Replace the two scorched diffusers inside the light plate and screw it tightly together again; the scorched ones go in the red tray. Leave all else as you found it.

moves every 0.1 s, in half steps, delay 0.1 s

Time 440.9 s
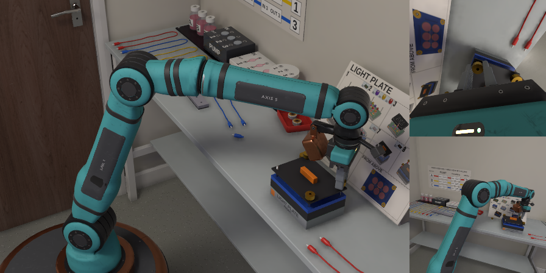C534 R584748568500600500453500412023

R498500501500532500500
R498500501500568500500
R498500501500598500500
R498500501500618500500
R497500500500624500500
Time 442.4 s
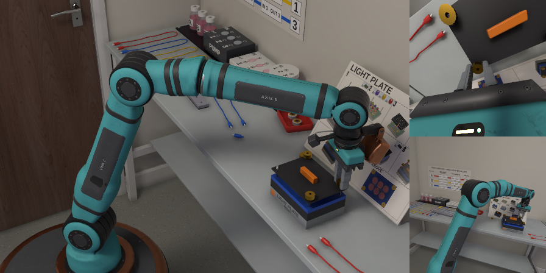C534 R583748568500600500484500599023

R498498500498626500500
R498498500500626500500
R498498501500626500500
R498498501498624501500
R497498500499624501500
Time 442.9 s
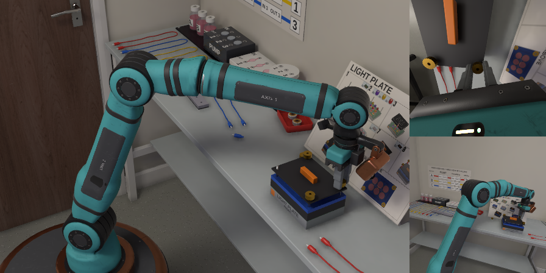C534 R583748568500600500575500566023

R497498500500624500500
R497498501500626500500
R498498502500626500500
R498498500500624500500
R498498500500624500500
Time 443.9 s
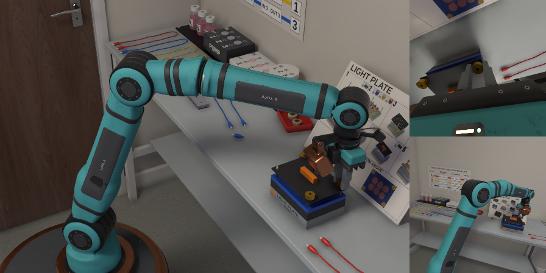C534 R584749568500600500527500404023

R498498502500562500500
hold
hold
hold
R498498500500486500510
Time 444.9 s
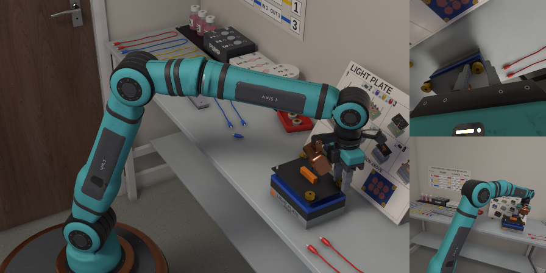C534 R584749568500600500537500407033

R497496501500374500500
R497496500500374500500
R497496503500374500500
R496496502500374500500
R498498501499374498500
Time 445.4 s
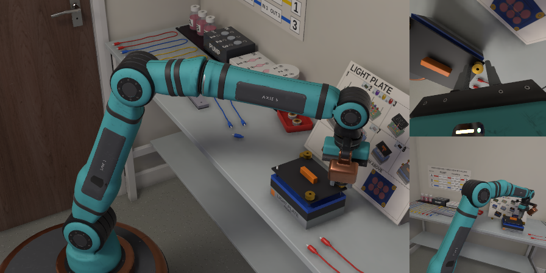C534 R583749568499600500598501483033

R498496500500374498500
R498496500500374498500
R497496501500374500500
R497498501500374500500
R496498502500374500500
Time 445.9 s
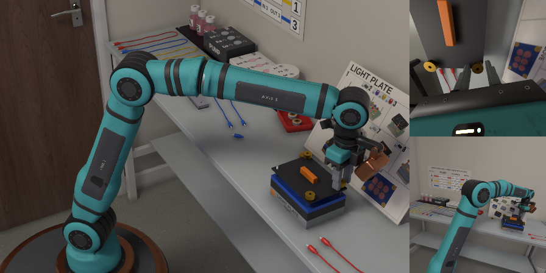C534 R584749568500600500566501575033

R498496501500374500500
R498496501500374500500
R498496500500374500500
R496498500502374500500
R496496501502374500500
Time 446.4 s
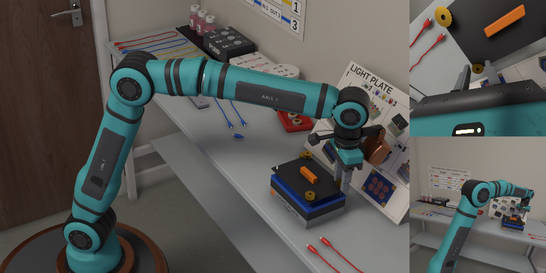C534 R584749568500600499471501596033

R497498501500374500500
R499496502500374500500
R499496501500374500500
R498496501502374499500
R498498501502374499500
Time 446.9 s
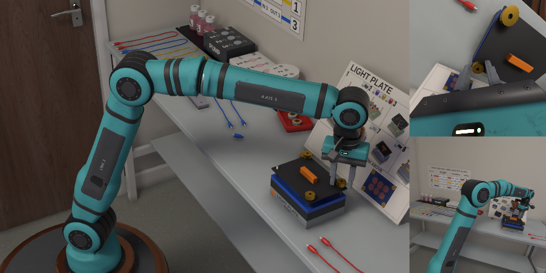C534 R584749568500600500403500525033

R498498500500374500500
R498498500500374500500
R498496501500402500500
R497496501500446500500
hold
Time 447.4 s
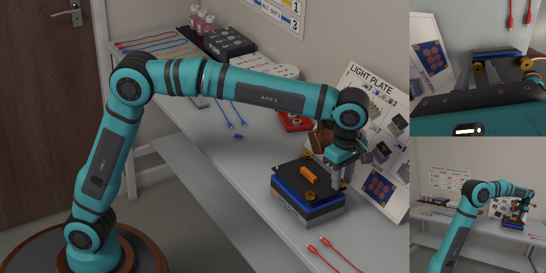C534 R584749567500600501419501442033

hold
hold
R496496502500516500466
R496496502499534502500
R497496500499570502500
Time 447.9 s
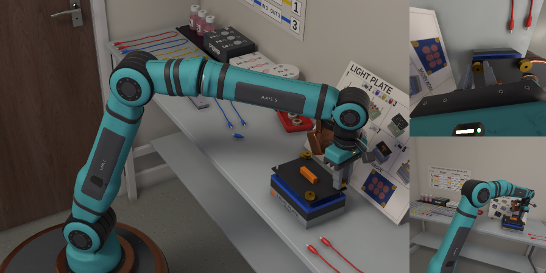C534 R584749568500600501420500440024

R497496501500600500500
R497496501500622500500
R497496501500626500500
R498496502500626500500
R498496502500626500500
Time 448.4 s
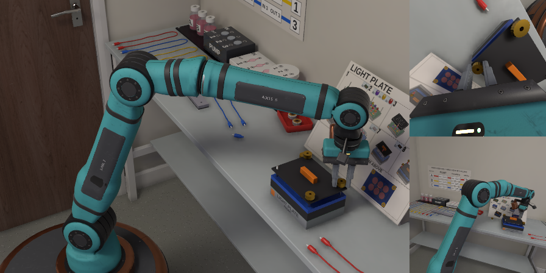C534 R583749567500600500402500520023

R498496501500626500500
R498496501500626500500
R498496501500626500500
R499496502500626500500
R499496502500626500500
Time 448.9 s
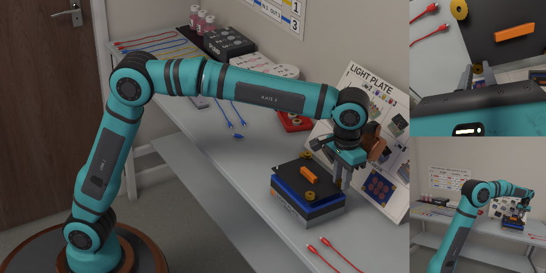C534 R583749568500600500466500594023

R498496501500626500500
R498496500500626500500
R498496500500626500500
R498498501500626500500
R498498501500626500500
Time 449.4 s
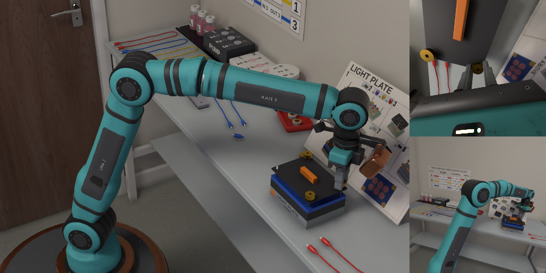C534 R583749568500600500562500579023

R499498501500626500500
R497498501500628500500
R498498499500628500500
R498498500500626500500
R498498500500626500500
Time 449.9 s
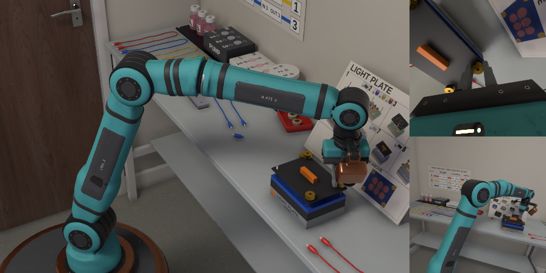C534 R584749568500600500599500488023

R498498500500626500500
R497498499500626500500
R497498500500626500500
R497498500500626500500
R497498501500626500500
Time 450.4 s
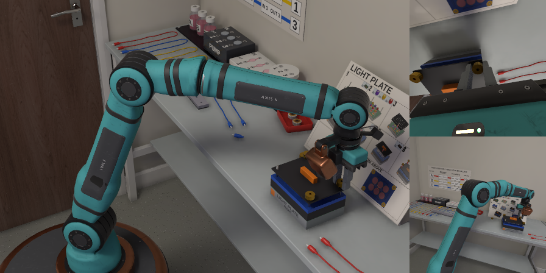C534 R584749568500600500542500409023

R497498501500598500500
R496498501500554500500
hold
hold
R496498500
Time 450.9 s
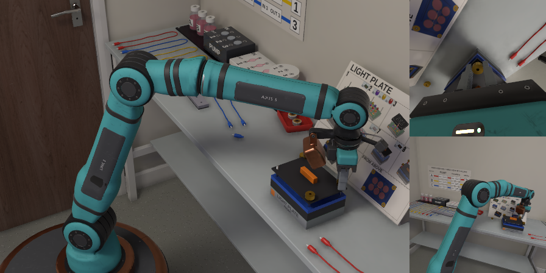C534 R584749568500600500489500401023

R496498500500500500510
R496498500500490500500
R498496500500476500500
R498496502500446500500
R498496502500412500500
R496498502500386500500
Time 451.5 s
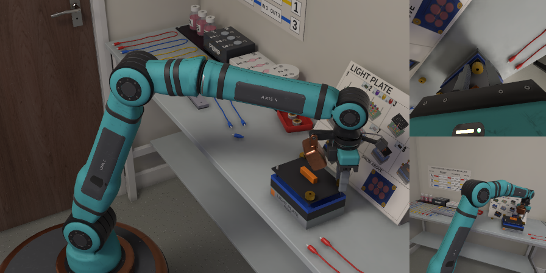C534 R584749567500600500498500400033

R498496502500374500500
R497496501500372500500
R497496501500374500500
R497496500500374500500
R498498501499374498500
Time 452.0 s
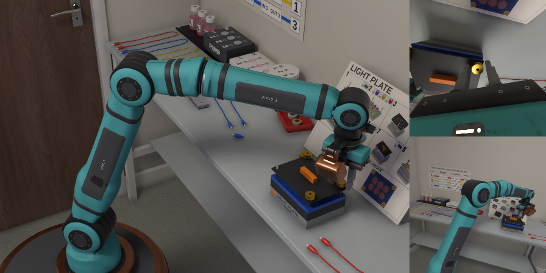C534 R584749568500600500585500447033

R498498501499374498500
R496496503500374500500
R496496502500374500500
R498496501500374500500
R497498501501374498500
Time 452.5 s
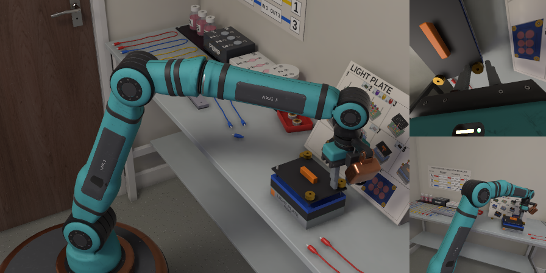C534 R584749568499600500590501544033

R497496500501374498500
R497496500500374500500
R498496501500374500500
R498498501500374500500
R496498500500374500500
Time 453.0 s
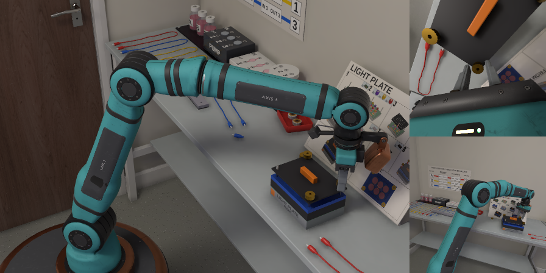C534 R584749568499600500509500600033

R496496500500374500500
R497496501501374498500
R499496502503374499500
R499498502500374500500
R498498501500374500500
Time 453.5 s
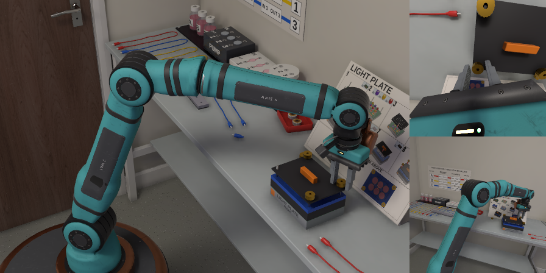C534 R583749568500600500420500560033

R496498502500374500500
R496496501500374500500
R498496500500374500500
R498496502500388500500
R497496501500428500500
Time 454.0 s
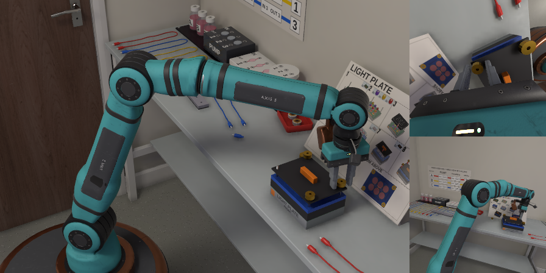C534 R583749568500600500404500473033

hold
hold
hold
R499498502499514502466
R499498502499532502500
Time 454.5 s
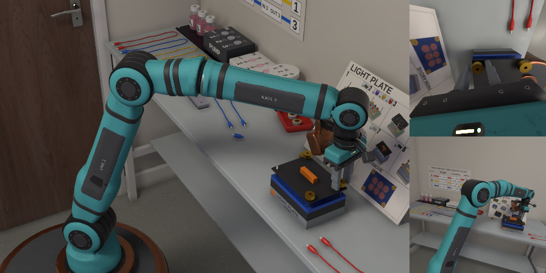C534 R583749568500600500423500436033

R499498502500568500500
R497498500500600500500
R497498501500622500500
R497498501500626500500
R498498502500626500500
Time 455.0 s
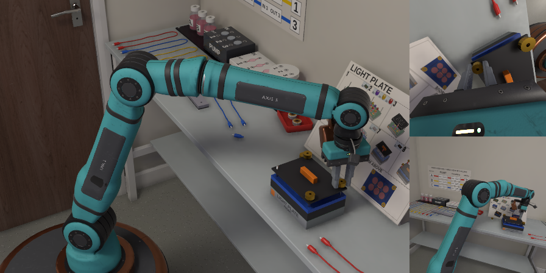C534 R584749568499600500401499489023

R498498500500626500500
R498498501500626500500
R498498501500626500500
R498498501500626500500
R499498502500626500500
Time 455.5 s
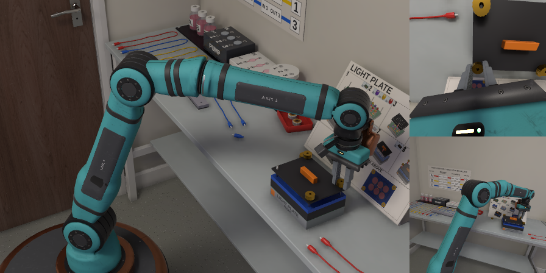C534 R584749568500600501438499579023

R499498502500626500500
R498498501500626500500
R498498502500626500500
R498498500500626500500
R498498501500626500500
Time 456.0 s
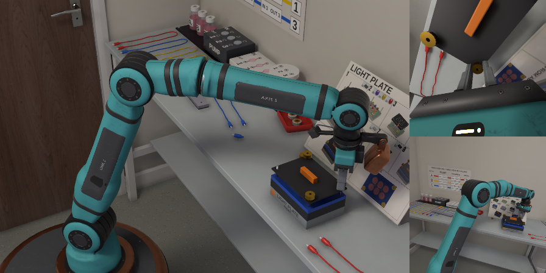C534 R584749568500600501535499594023

R498498501500628500500
R499498501500628500500
R499498502500626500500
R499498502500626500500
R500498502500626500500
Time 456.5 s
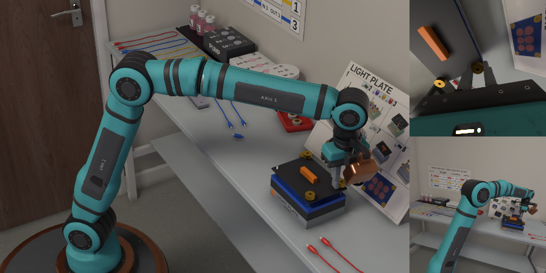C534 R584749568501600500598499519023

R500498502500626500500
R500498502500626500500
R499498503500626500500
R498498501500626500500
R499498501500626500500
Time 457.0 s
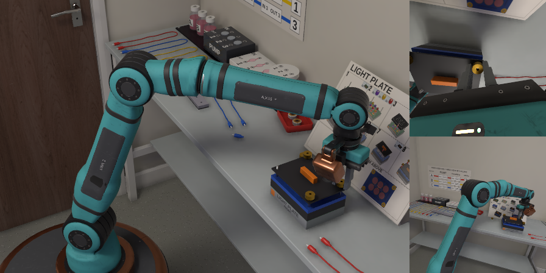C534 R584749568500600499568499427023

R499498502500626500500
R499498502500598500500
R500498502500554500500
hold
hold
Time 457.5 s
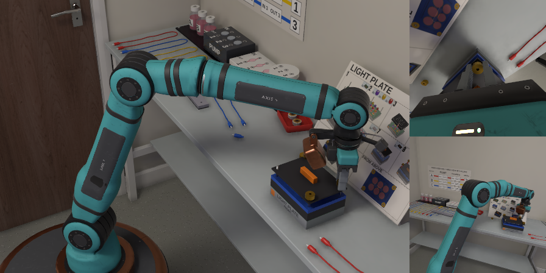C534 R583749568500600499491499400023

hold
R500498502502486498510
R500498502502466498500
R498496500500430500500
R496494500500398500500
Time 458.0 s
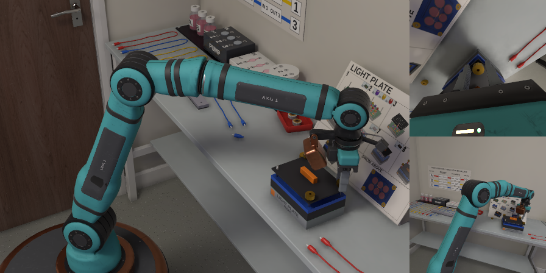C534 R584749568500600500498500400033

R496496502500378500500
R498498501500374500500
R497498501500374500500
R499496502498374499500
R498496501500374497500
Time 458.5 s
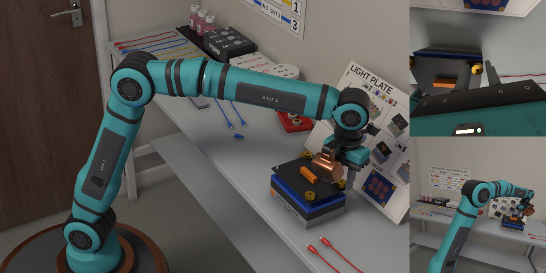C534 R584749568500600500578500437033

R496496502499374498500
R496496501500374500500
R496496500500374500500
R498496502500374500500
R497498501500374500500
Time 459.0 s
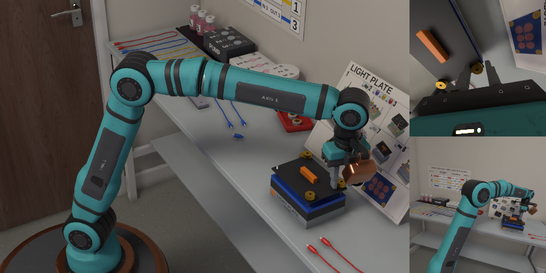C534 R584749568500600500594500533033

R497498501500374500500
R497498500501374499500
R497496500502374499500
R496496502500374500500
R498496500500374500500
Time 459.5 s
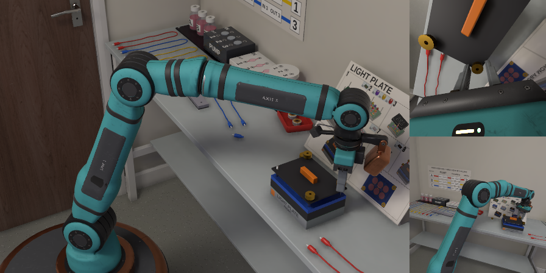C534 R584749568500600500521500598033

R498496502500374500500
R498496502500374500500
R497498501500374500500
R497498501500374500500
R497498500501374499500
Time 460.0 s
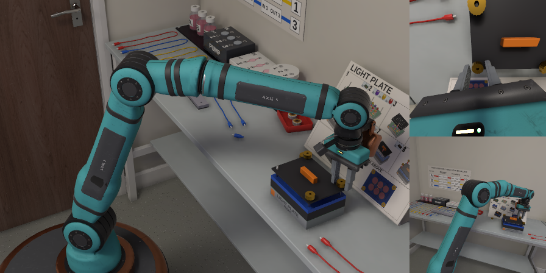C534 R584749568500600500428500569033

R498496501502374499500
R498496501500374500500
R498496500500374500500
R498496502500374500500
R498496501500402500500
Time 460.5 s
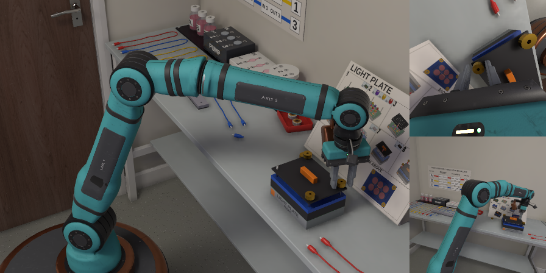C534 R584749568500600500403500475033

R497496501499446502500
R497498500
hold
hold
hold
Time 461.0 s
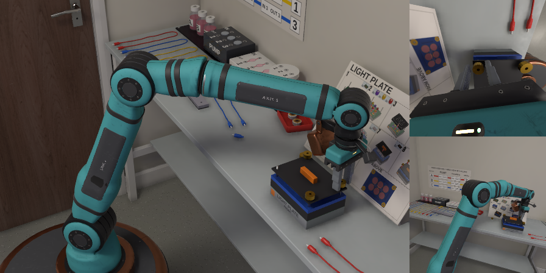C534 R584749568499600500423499436033

hold
R499496502500514497467
R499496502500532497500
R497496500500568497500
R496496502500600500500
R497496501500622500500
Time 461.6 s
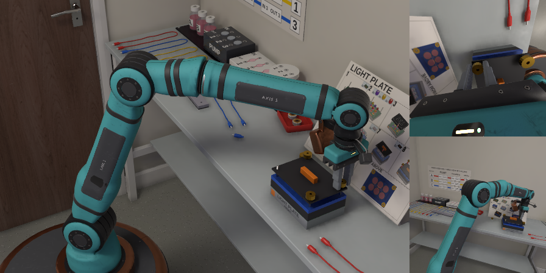C534 R584749568500600500412500452024

R497496501500626500500
R498496502500626500500
R498496502500626500500
R498496501500626500500
R498496501500626500500
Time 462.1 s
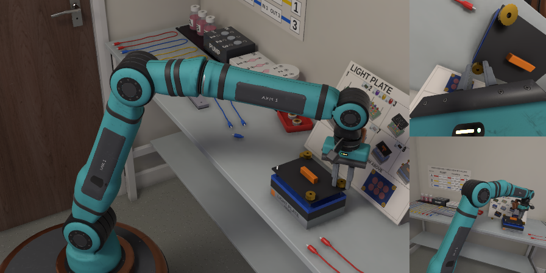C534 R584749568500600500412500547024

R498496501500626500500
R499496502500626500500
R499496502500626500500
R498496501500626500500
R498496500498626500500
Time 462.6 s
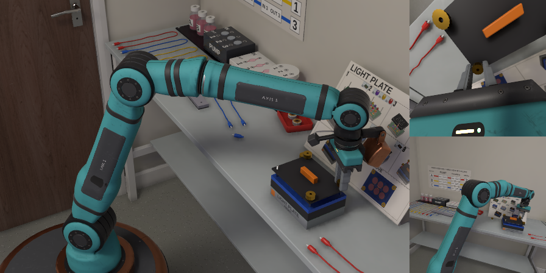C534 R584749568499600500494500600024

R498496500498626500500
R498496501500628500500
R497496499500628500500
R497496500499626501500
R498496499499626502500
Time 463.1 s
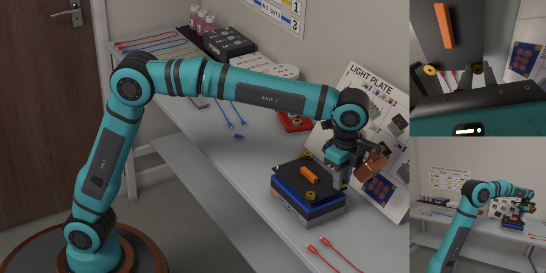C534 R584749568500600501582500557024

R498496499499626502500
R496496499500626502500
R496496498500626500500
R496496499500626502500
R496496500501626502500
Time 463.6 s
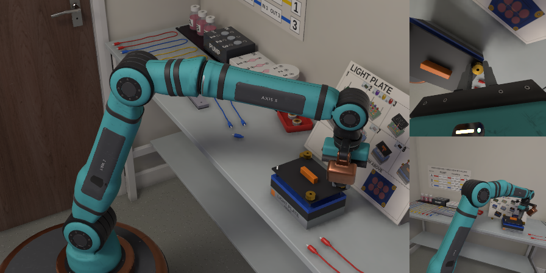C534 R584749568501600501592500460024

R494496499500626503500
R496496499500626503500
R496496500499626502500
R494494500500598500500
R494494499500554500500
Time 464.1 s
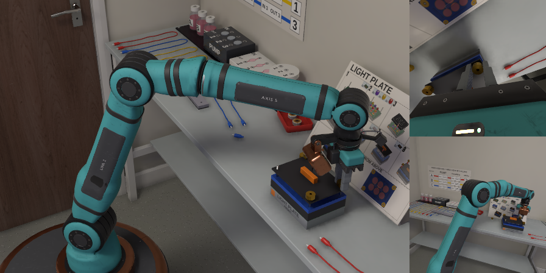C534 R584749568501600500514500401024

hold
hold
hold
R496494500500486502510
R496494500500468502500
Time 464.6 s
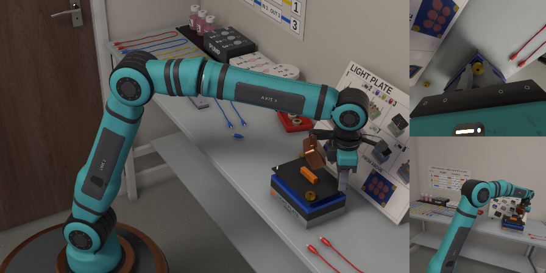C534 R584749568501600500490500400024

R496496500500432500500
R498498502500400500500
R498498502500380500500
R498496501500374500500
R497498501500374500500
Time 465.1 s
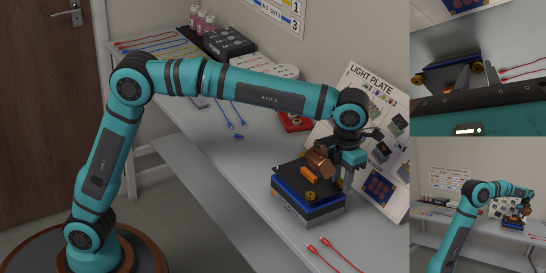C534 R584749568500600500546500411034

R496498502500374500500
R497498503500374500500
R496496502499374498500
R498496501499374498500
R496496500500374498500
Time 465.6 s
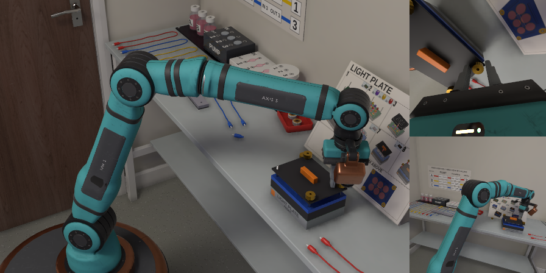C534 R584749568500600500600500503034

R498496500500374500500
R497496501500374500500
R497496501500374500500
R496498502500374500500
R497498500500374500500
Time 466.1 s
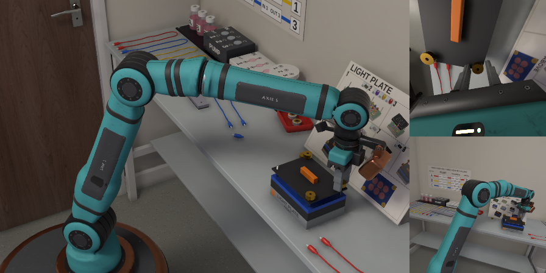C534 R584749568499600500550500586034

R498498501502374499500
R498496500502374500500
R498496502500374500500
R498496502500374500500
R497496501500374500500
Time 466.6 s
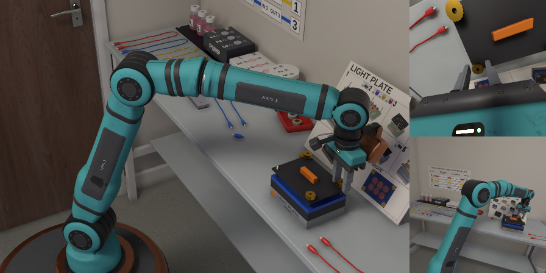C534 R584749568499600499453500588034

R497496501501374498500
R497496500501374499500
R498498501500374500500
R498498501500378500500
R498498502500412500500
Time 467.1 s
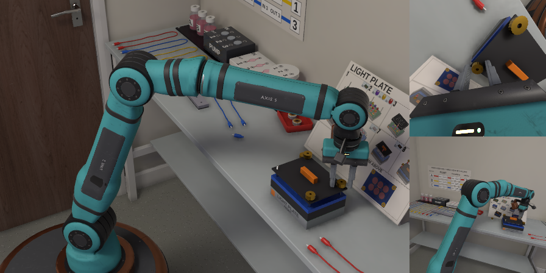C534 R584749568500600500400500506034

R498496500500456500500
R498496502500488500500
hold
hold
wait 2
R498498500500514500466
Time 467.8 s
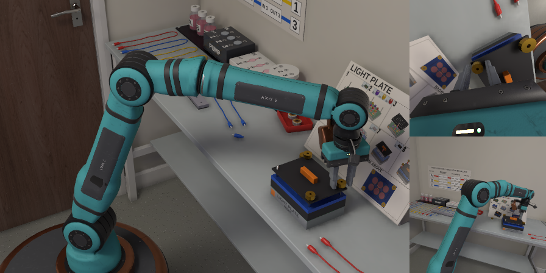C534 R584749568500600500403500477034

R498498500500532500500
R498498500500568500500
R496498499500600500500
R496498500500620500500
R496498501500626500500
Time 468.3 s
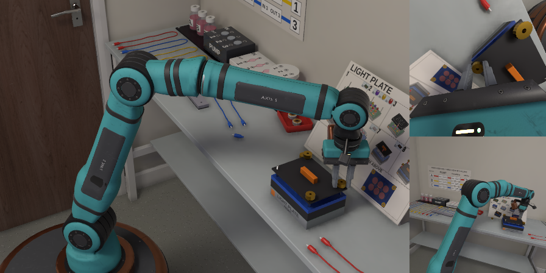C534 R584749568500600500401500514023

R496498501500626500500
R496498500500626500500
R496498501500626500500
R494498501500626500500
R496498500500626500500
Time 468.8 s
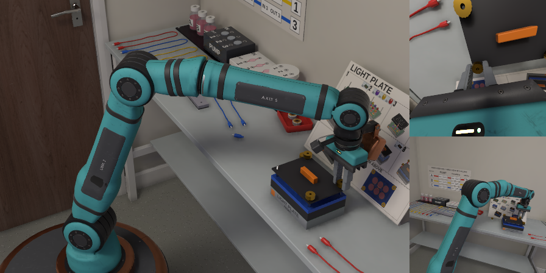C534 R584749568500600500460500591023

R496498501500626500500
R496498502500626502500
R496498501500626502500
R496498502500626500500
R497498502500626500500
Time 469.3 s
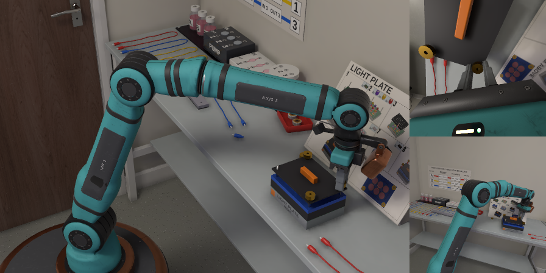C534 R584749567500600500557500582023

R496498501500626500500
R496498502500626500500
R497498503500626500500
R496498501500626500500
R496498502500628500500
